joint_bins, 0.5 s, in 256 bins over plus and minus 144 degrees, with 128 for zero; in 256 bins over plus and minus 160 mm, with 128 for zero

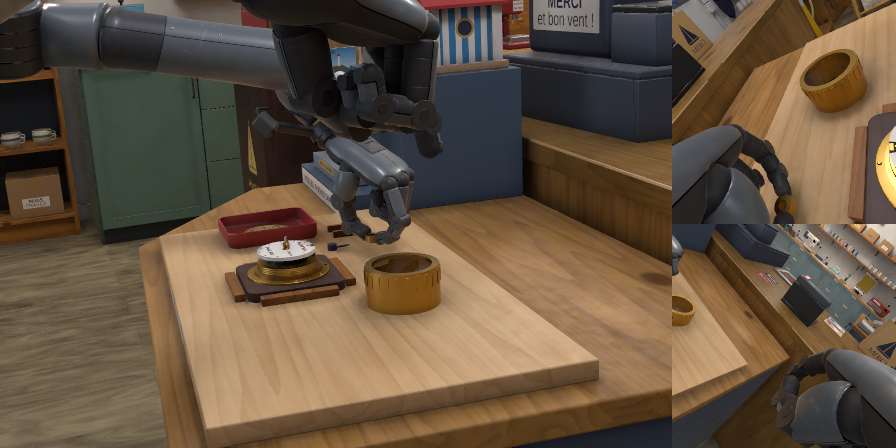R joints 59 88 -28 110 -87 74 -161, 517 -193 1085, 8 3 -100, 92 37 8, 0, tips 35 77 95, 30 110 120, 6 40 65, -13 38 60. L joints 86 75 -92 77 131 -49 -42, 669 333 879, 0 -1 -100, -67 74 -1, 5, tips 17 -30 107, 25 -58 109, 6 -44 64, -13 -42 57. Torso joints 539. Camera 383 -698 1195, 22 94 -26, 97 -24 -7

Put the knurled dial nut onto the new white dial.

128 128 128 128 128 128 128 0 128 128 128 128 128 128 128 128 128 128 128 128 148 133 104 148 92 140 194 0 128 128 128 128 128 128 128 128 128 128 128 128 127
